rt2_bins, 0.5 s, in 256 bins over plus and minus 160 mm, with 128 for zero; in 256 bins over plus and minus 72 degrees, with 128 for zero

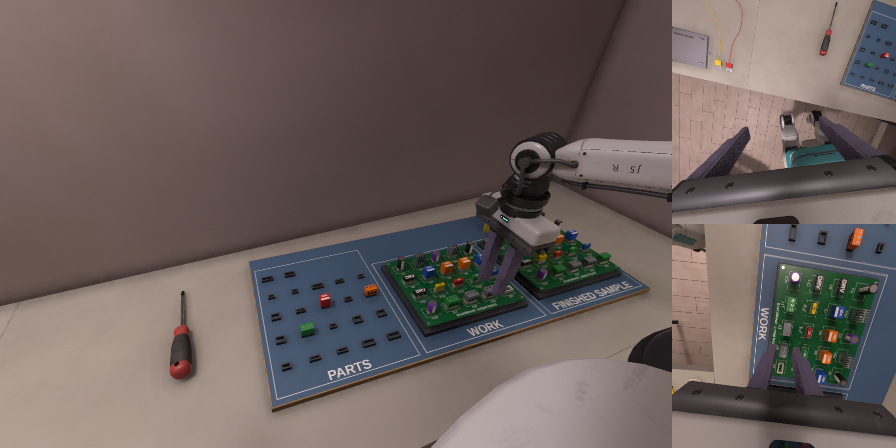R 269 -592 76, 0 0 -100, 91 -41 0, 30. L 350 130 394, 0 0 -100, 0 -100 0, 128. Base. Head -42 34. Camera 135 -60 525, 61 -56 -57, -68 -74 0

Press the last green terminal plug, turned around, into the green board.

0 162 185 140 128 128 128 196 128 128 128 128 128 128 0 128 128 128 128 128
